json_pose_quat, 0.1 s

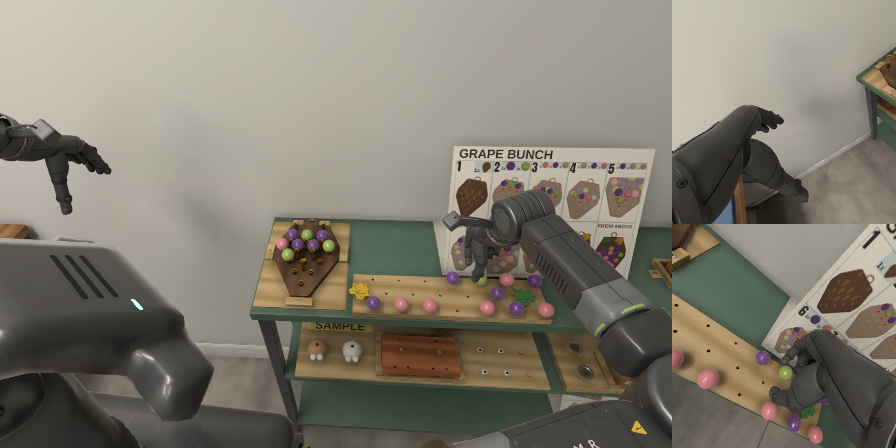R 498 -419 99, -20 -1 -98, 98 6 -20, 22, tips 15 21 124, 16 73 125, 6 44 74, -10 40 66, -21 39 59. L 465 331 290, 0 0 -100, -100 0 0, 96, tips 15 12 123, 21 -106 124, 4 -106 125, -13 -107 122, -28 -104 102. Base. Camera -26 -205 714, 71 10 -70, 11 -99 -2
{"right": {"position": [0.498, -0.419, 0.099], "rotation": [0.070, -0.682, -0.724, 0.071], "gripper": 0.022, "thumb": [0.015, 0.021, 0.124], "index": [0.016, 0.073, 0.125], "middle": [0.006, 0.044, 0.074], "ring": [-0.010, 0.040, 0.066], "little": [-0.021, 0.039, 0.059]}, "left": {"position": [0.465, 0.331, 0.290], "rotation": [0.001, 0.706, -0.708, 0.001], "gripper": 0.096, "thumb": [0.015, 0.012, 0.123], "index": [0.021, -0.106, 0.124], "middle": [0.004, -0.106, 0.125], "ring": [-0.013, -0.107, 0.122], "little": [-0.028, -0.104, 0.102]}, "base": [0.000, 0.000, 0.000]}

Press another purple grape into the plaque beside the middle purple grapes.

{"right": {"position": [0.491, -0.473, 0.091], "rotation": [0.077, -0.682, -0.723, 0.080], "index": [0.016, 0.074, 0.125], "little": [-0.021, 0.039, 0.060]}, "left": {"position": [0.466, 0.331, 0.290]}}
